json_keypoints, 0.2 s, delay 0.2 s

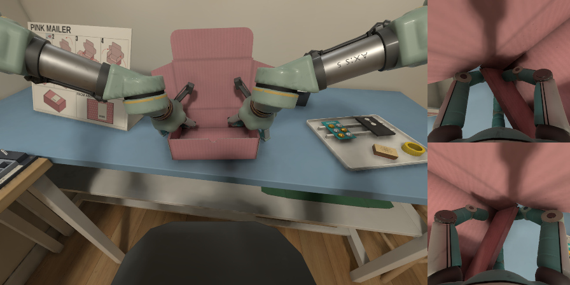R 556 -111 37, 63 0 -78, 4 -100 4, 39, tips 0 -28 133, 24 14 134, -24 14 133. L 567 114 28, 65 -6 -75, -20 -98 -9, 3, tips 0 14 132, 5 -5 133, -5 -4 133. Base. Head 0 41. Camera 106 0 357, 75 0 -66, 0 -100 0
{"right": {"points": [480.1, -111.3, 130.4, 554.3, -82.0, 36.0, 556.9, -141.0, 38.3], "thumb": [0.0, -27.5, 132.8], "index": [24.0, 13.7, 133.8], "middle": [-23.7, 13.7, 133.1]}, "left": {"points": [488.0, 121.0, 118.6, 564.3, 102.4, 27.2, 568.9, 124.8, 29.3], "thumb": [0.0, 14.4, 131.6], "index": [4.9, -5.3, 133.4], "middle": [-5.2, -4.3, 133.2]}, "base": [0.0, 0.0, 0.000], "head": [-0.001, 0.722]}

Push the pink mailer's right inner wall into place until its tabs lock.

{"right": {"points": [481.6, -111.0, 129.9, 554.8, -63.6, 34.7, 559.1, -159.0, 38.5], "thumb": [0.0, -42.5, 144.5], "index": [47.8, 25.4, 147.4], "middle": [-35.2, 20.3, 143.1]}, "left": {"points": [485.8, 120.2, 102.4, 565.1, 97.1, 13.6, 571.9, 131.5, 17.7], "thumb": [0.0, 21.2, 131.5], "index": [13.0, -9.7, 133.1], "middle": [-12.8, -8.2, 132.9]}}
